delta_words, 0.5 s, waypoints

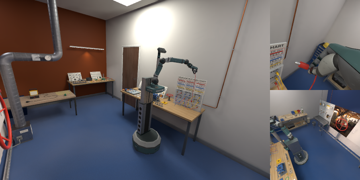R 959 198 1778, 32 93 20, 86 -20 -47, 0, tips 15 35 126, 18 50 125, 6 45 63. Base. Camera 1711, 2 28 96, 100 -5 0

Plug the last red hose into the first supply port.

R right 2 down 41 away 5 tipnear 2 ccw 2 tipleft 2t501515496i501489496m500500500 B500500500
